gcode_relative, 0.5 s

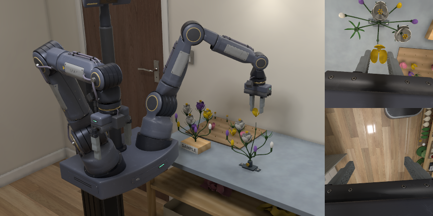R 359 -337 415, 0 0 -100, 0 100 0, 110. L 365 499 275, 0 0 -100, -100 -1 0, 35. Base. Camera 1239 -1063 973, -63 68 -36, 74 67 -4

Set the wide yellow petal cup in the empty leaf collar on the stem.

T1 G91 G1 X0.2 Y-0.3 Z-0.1
T2 G91 G1 X66.3 Y-27.8 Z-29.0 A0.0 B0.0 C0.0 S33.8
